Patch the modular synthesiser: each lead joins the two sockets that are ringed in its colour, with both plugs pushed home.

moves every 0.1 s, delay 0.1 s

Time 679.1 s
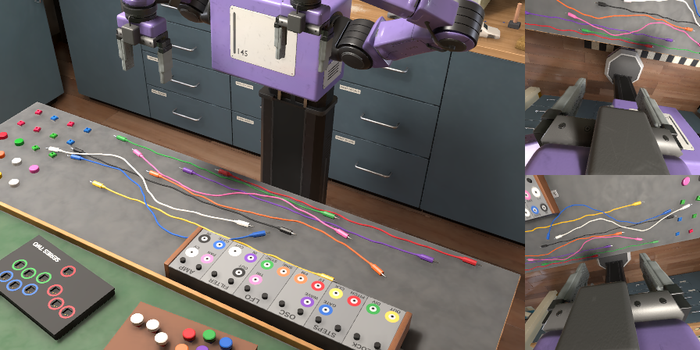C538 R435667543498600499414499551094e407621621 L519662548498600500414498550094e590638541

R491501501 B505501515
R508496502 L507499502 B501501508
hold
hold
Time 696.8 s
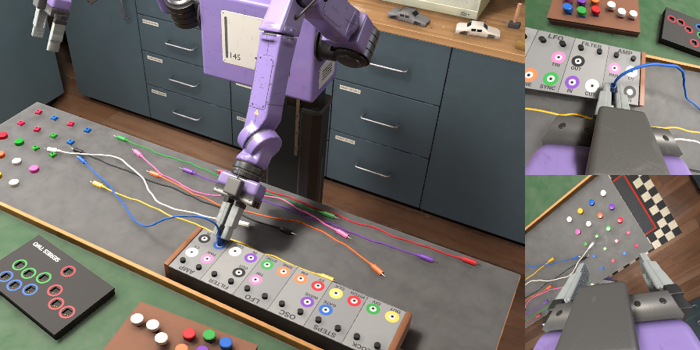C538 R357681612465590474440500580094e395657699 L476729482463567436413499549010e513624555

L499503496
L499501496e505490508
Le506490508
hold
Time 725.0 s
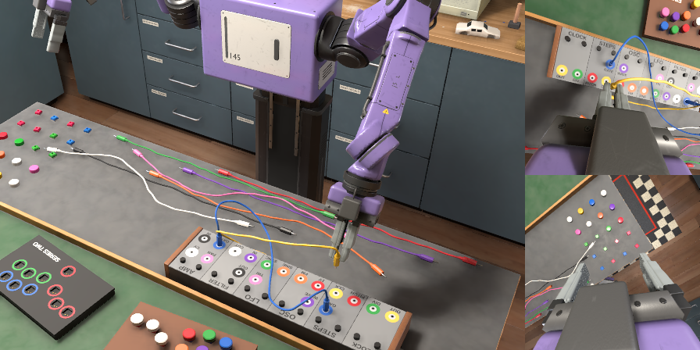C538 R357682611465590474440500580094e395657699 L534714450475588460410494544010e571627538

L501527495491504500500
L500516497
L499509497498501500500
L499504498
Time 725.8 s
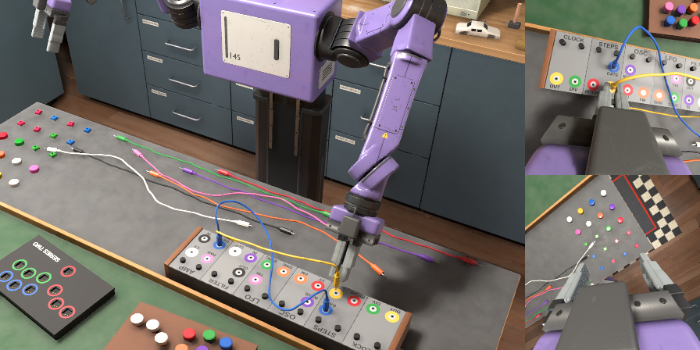C538 R357682611465590474440500580094e395657699 L534724449471582450413500549010e573631536

L500505498
L500507498
L500508497
L499508497
L499508497
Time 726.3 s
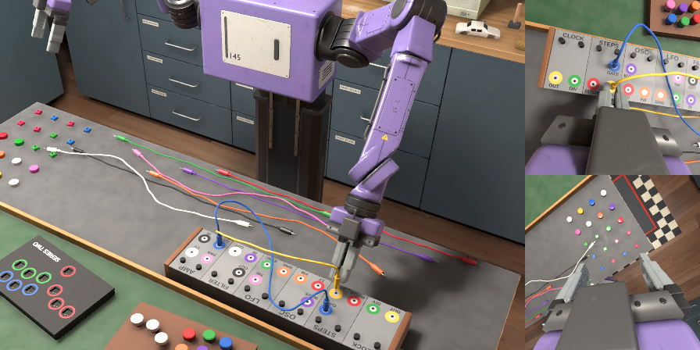C538 R357682611465590474440500580094e395657699 L534726449471582450413500549010e573632535

L499508498
L500508498
L500510498
L500510498
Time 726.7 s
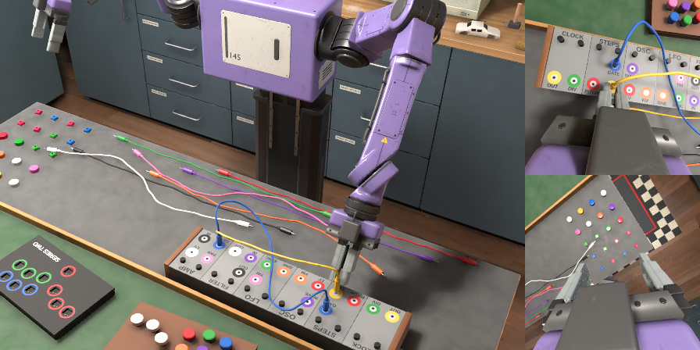C538 R357682611465590474440500580094e395657699 L534727449471581449413500549010e573633535

L500511498
L500511498
L501512498
L501514498
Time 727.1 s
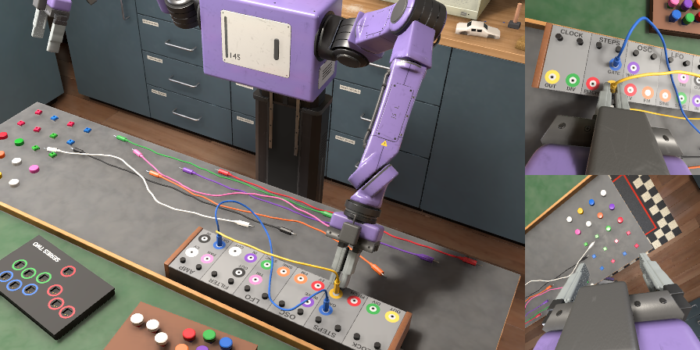C538 R357682611465590474440500580094e395657699 L534729449471581449413500549010e573634534

L501514499502500499500
L502515499
L502517499
L502520499
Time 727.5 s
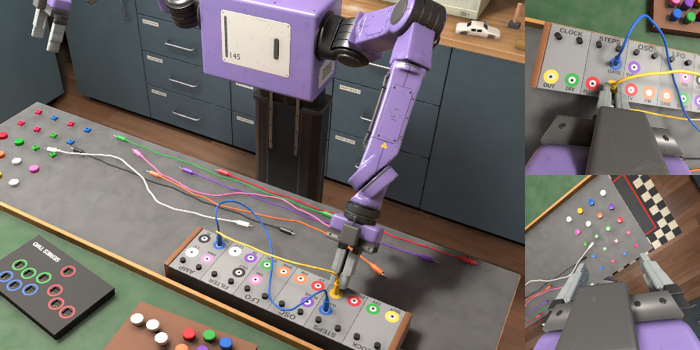C538 R357682612465590474440500580094e395657699 L534730449471580448413500549010e573634533

L503522499
L503524499
L503527499
L504529499
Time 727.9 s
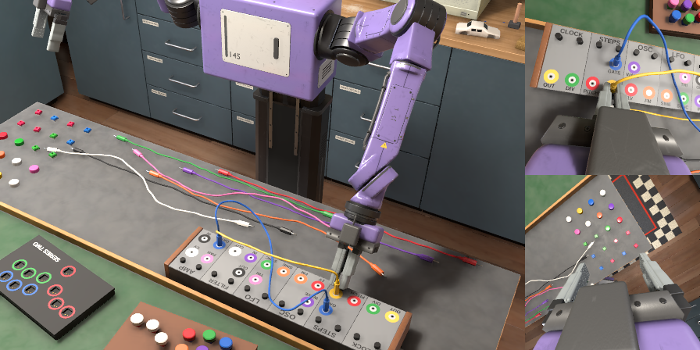C538 R357682612465590473440501580094e395657699 L535730449470579447413500549010e574635533

R500501492 L500506494501500500500
hold
R501501492
hold
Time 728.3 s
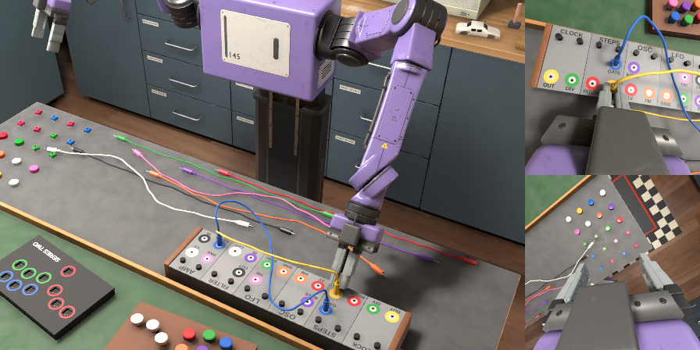C538 R357682612465590473440500580094e395657699 L535730449470579447413500549010e574635534

hold
hold
L500504495
L500502495
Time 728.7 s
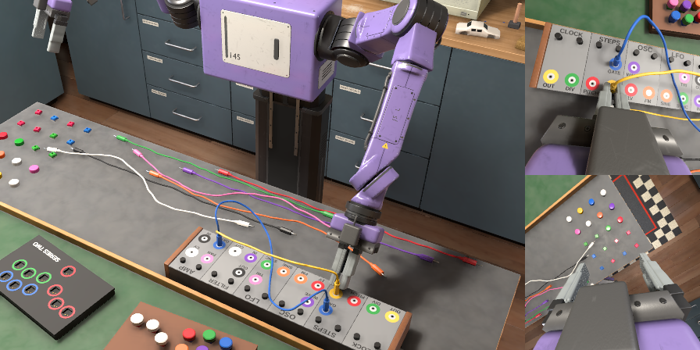C538 R357682612465590474440500580094e395657699 L535730449470579447413500549010e574635534

hold
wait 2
L499503498500500500500
hold
hold
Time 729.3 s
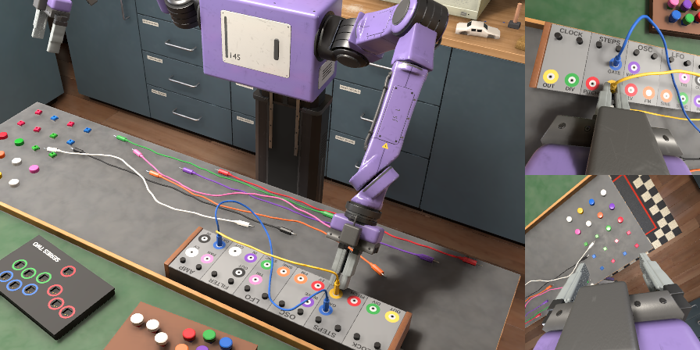C538 R357682611465590474440500580094e395657699 L535730449470580448413499549010e574634534

hold
L499502498
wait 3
L499502498500500500510
hold
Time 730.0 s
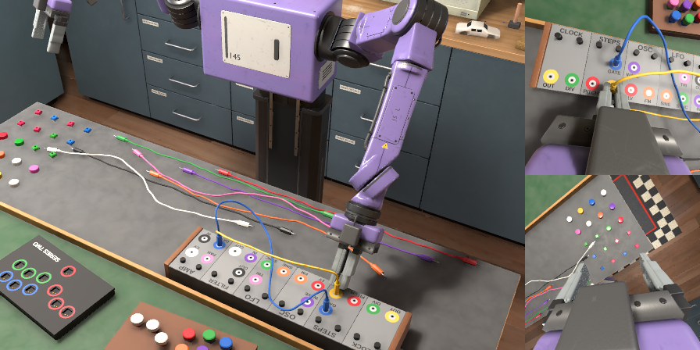C538 R357682611465590474440500580094e395657699 L535730449470580448413499549010e574634534

hold
L502496500501503496500
L505488504503507490500
L508480508505512484500
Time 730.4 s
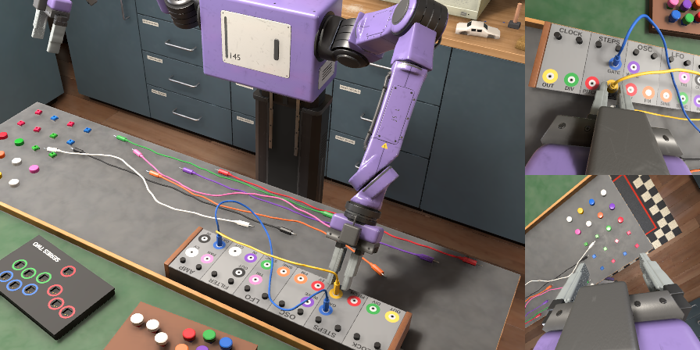C538 R357682611465590474440500580094e395657699 L534730449470580448413500549020e574634534

L509476513507514480500
L509474515508515479500
L509474517508515478500
L508474517508515479500
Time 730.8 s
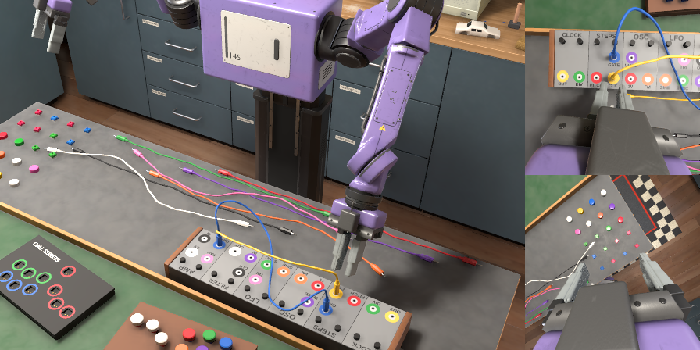C538 R357682611465590474440500580094e395657699 L537722454479588457422512561020e571628538

L506475518508515479500
L502475520508515479500
L499476521508515478500
L494479522508515478500
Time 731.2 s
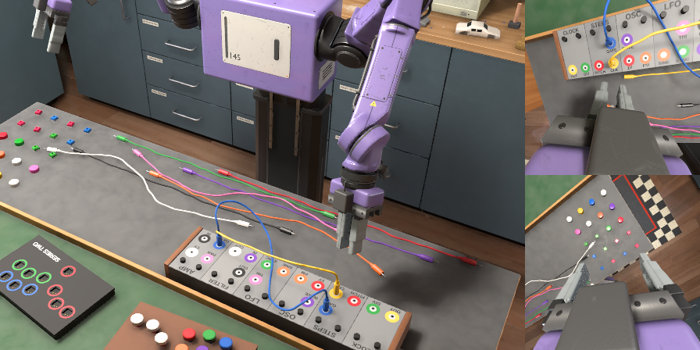C538 R358682611465590474440500580094e395657699 L540714460494594467437522575020e567622542

L489482522508515478500
L482488520508514479500
L477494518508514479500
L474502515508515479500
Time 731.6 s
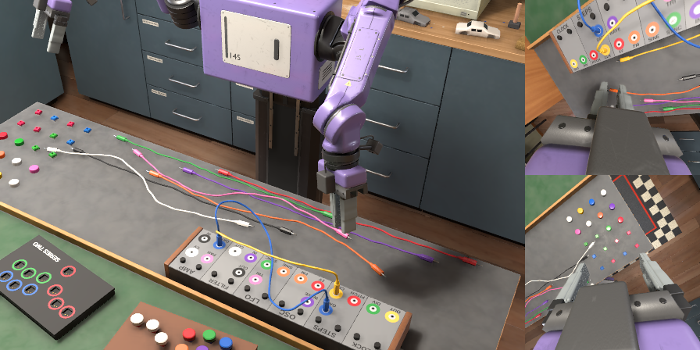C538 R357682611465590474440500580094e395657699 L537707468511596474457528586020e558617546

L472507512508515479500
L472512510508515479500
L473516508507515479500
L476521507507515480500
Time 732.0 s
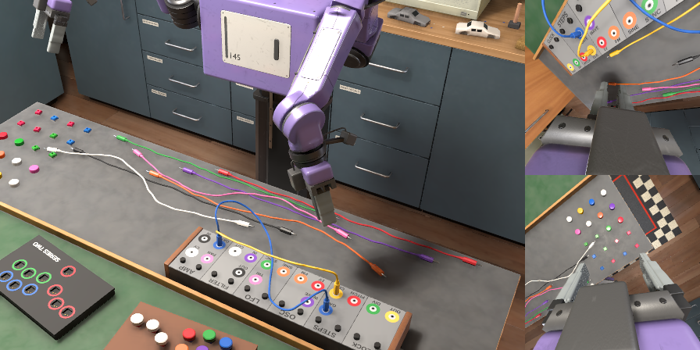C538 R357682611465590474440500580094e395657699 L529708472530593479478528594020e544618545

L479525506507515480500
L482528504508515480500
L486530502508515479500
L489532500508515479500e472518497
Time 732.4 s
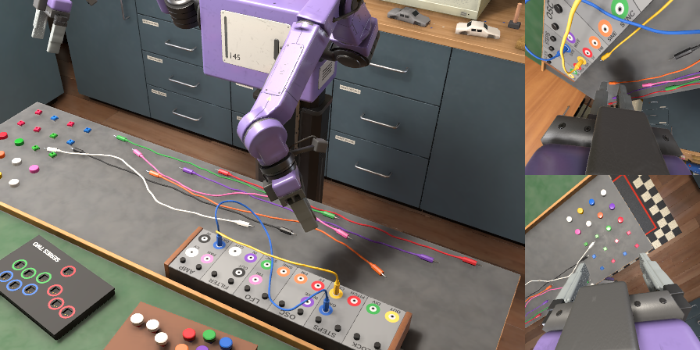C538 R357682611465590474440500580094e395657699 L522715475547586480500523597020e531624543

L492533499507515479500
L495534498507515480500
L498534497507515480500
L499532497506513482500
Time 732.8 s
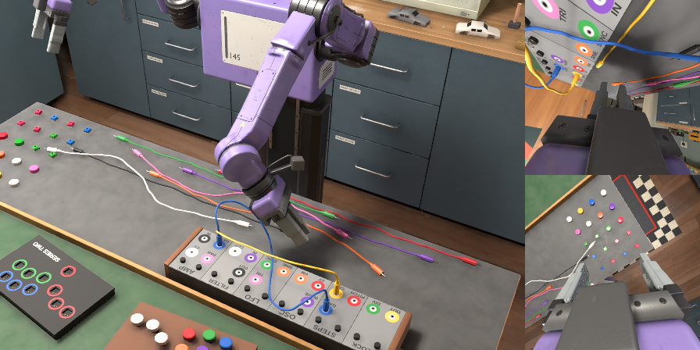C538 R357682611465590474440500580094e395657699 L519724476562575478520512597020e521634539

L500528497505510487500
L499521497503506492500
L499513497
hold
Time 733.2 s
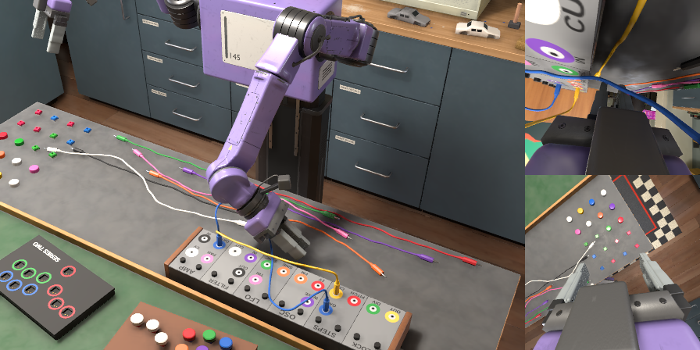C538 R357682611465590474440500580094e395657699 L519733475571565474533501594020e515643537

L499503498
hold
hold
L505503490498506501500
L511504483495512502500
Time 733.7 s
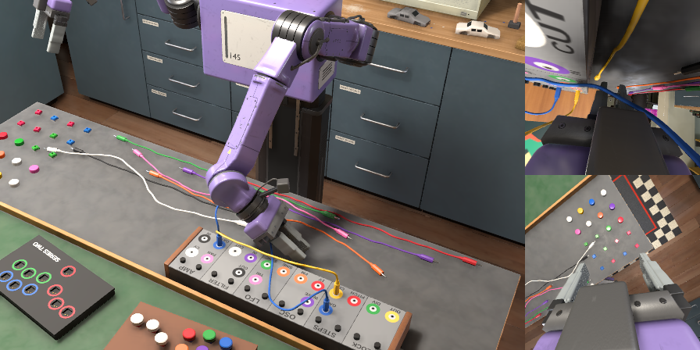C538 R357682611465590474440500580094e395657699 L519734475572565474534500594020e514644537

L517504477493517503500
L519504476493518504500
L518504476493519504500e513473509
L518506477494518503500
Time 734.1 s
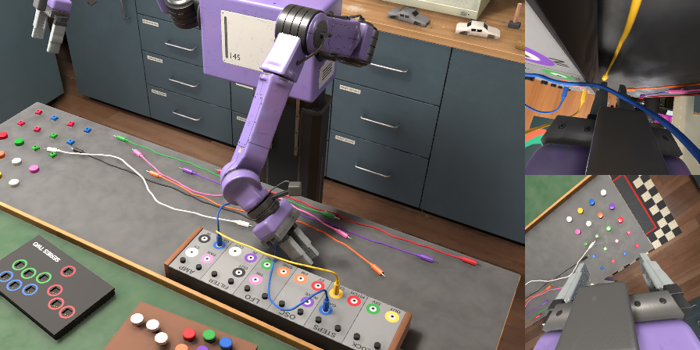C538 R357682611465590474440500580094e395657699 L524735470565564460548507588020e516640538

L516510479496513502500
L515514482498508501500
L511516487499503501500
L506517492
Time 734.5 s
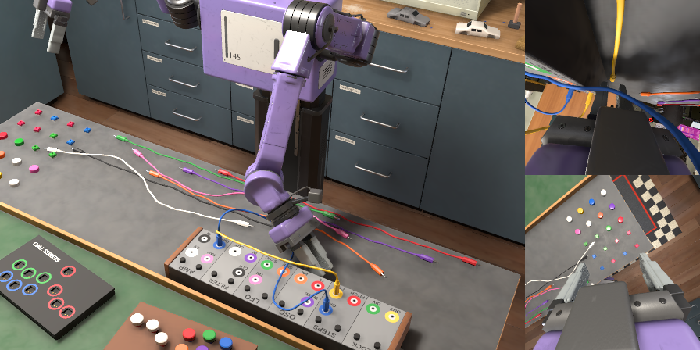C538 R357682611465590474440500580094e395657699 L530737463556564446560513579020e519639537

hold
L499507497
hold
L499503498500500500480
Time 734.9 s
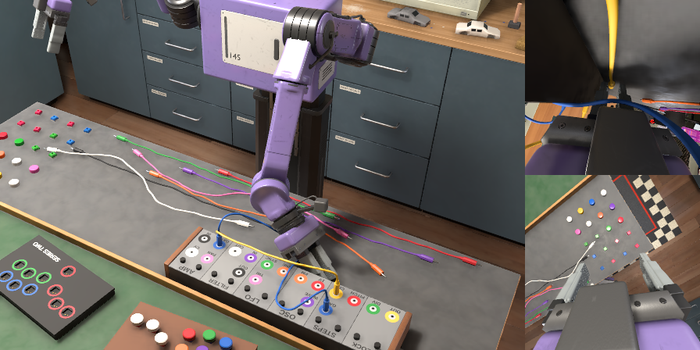C538 R357682611465590474440500580094e395657699 L532741462555564446561514578020e519641535

hold
hold
hold
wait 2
L499493500501494506500
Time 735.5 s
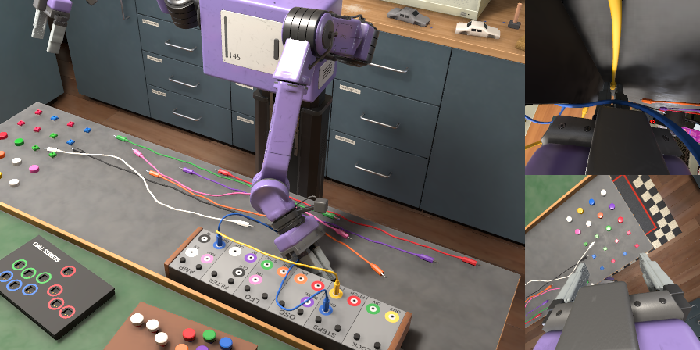C538 R357682611465590474440500580094e395657699 L532741462555563446561514578010e519641535

L500482502501488511500
R499500498 L501466503502484516500
L501455505502482518500
L502446505502482519500e548450520
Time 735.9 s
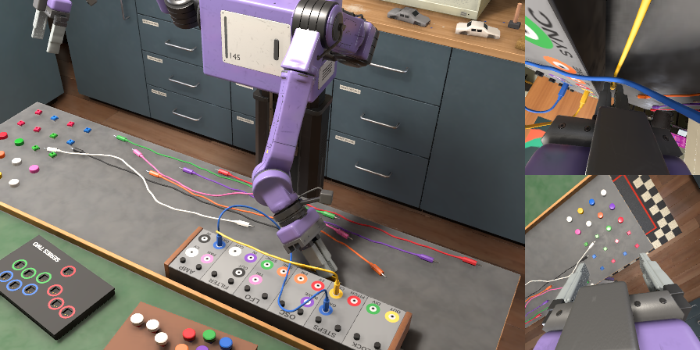C538 R357682611465590474440500580094e395657699 L532734463553570453549520585010e523637536

L502441506503482520500
L503439505503482520500
L504438504503482520500
L505438502502483520500
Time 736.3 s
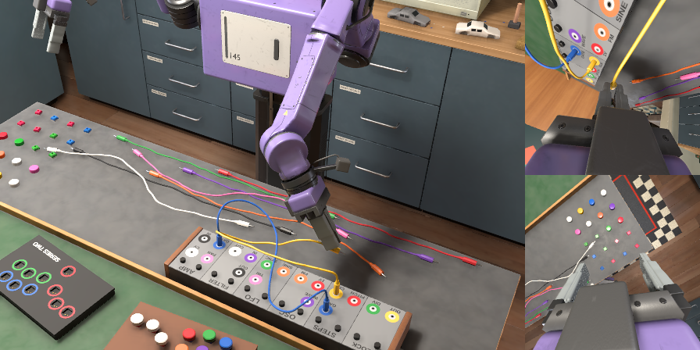C538 R357682611465590474440500580094e395657699 L533716465545582464526526593010e538624540

L506437501502483521500
L508437499501484521500e550475529
L510438496501484521500e549481527
L514441490501484521500
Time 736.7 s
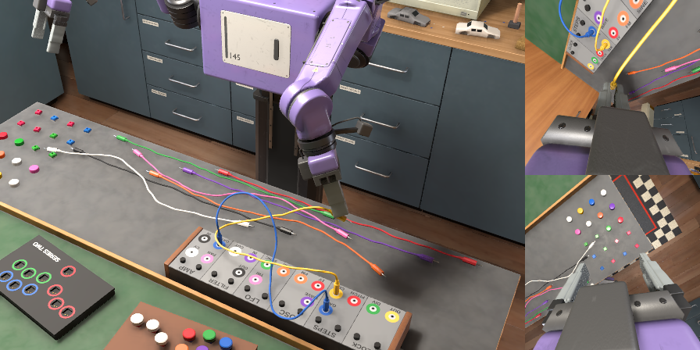C538 R357682611465590474440500580094e395657699 L536695466530591472503528596010e551617546

L519445483500484521500
L525456471499484522500
L531470461498485522500
L534489453497485521500
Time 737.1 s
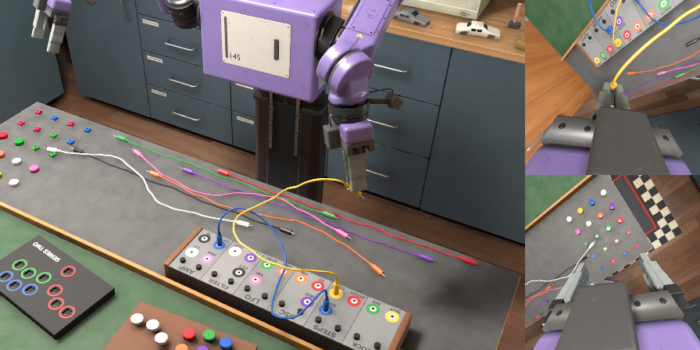C538 R357682611465590474440500580094e395657699 L542678461512596476479526594010e562616548

L535505449496484521500
L533523450495484520500
L529536454494484520500
L523548462493484520500
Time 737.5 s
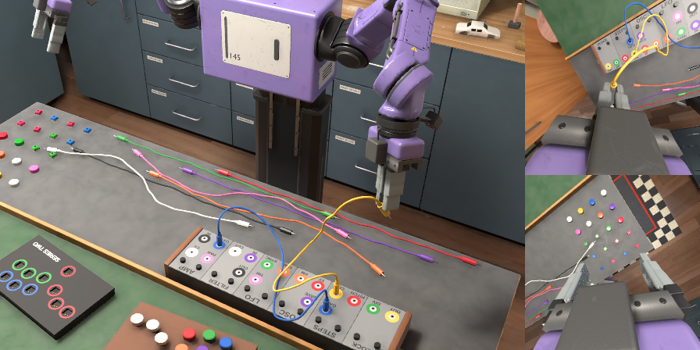C538 R357682611465590474440500580094e395657699 L553679447494596473457522588010e569624541

L518556469493483520500
L513562476493482519500
L508565482493482518500
L504566486493482518500
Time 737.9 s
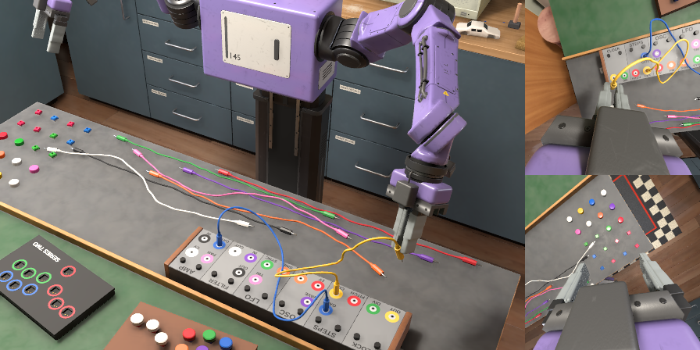C538 R357682611465590474440500580094e395657699 L559697438479591463437516576010e577633536

L502565490493482518500
L500558493493481518500
L499549495493482517500
L498538497495484514500
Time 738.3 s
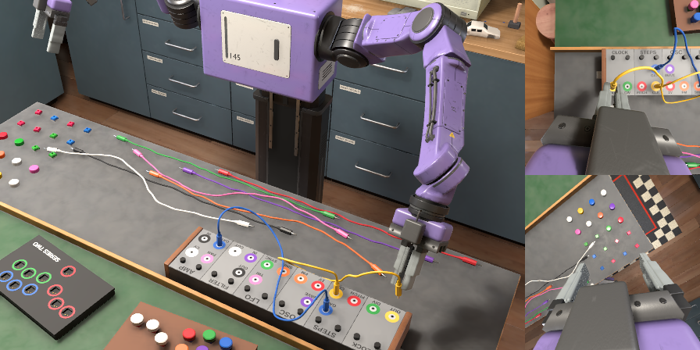C538 R357682611465590474440500580094e395657699 L560716435471583452421507561010e585640535

L497527498496488510500
L498516498498493506500
hold
hold
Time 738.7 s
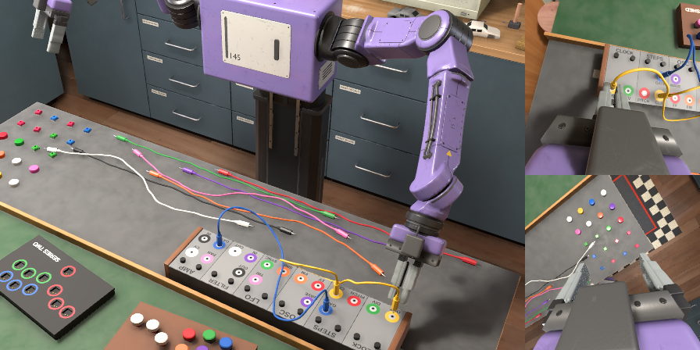C538 R357682611465590474440500580094e395657699 L560724435468577444413500550010e588644535

L499502497
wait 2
L499503497
L499505497
L499507497
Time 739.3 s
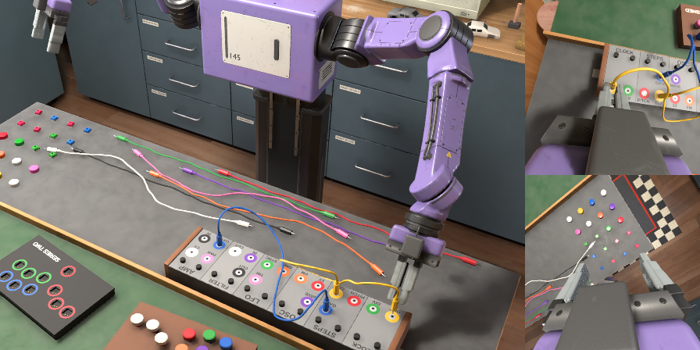C538 R357682611465590474440500580094e395657699 L560725435468577444413500549010e589644535

L499508497
L500508496
L500508496
L500508496
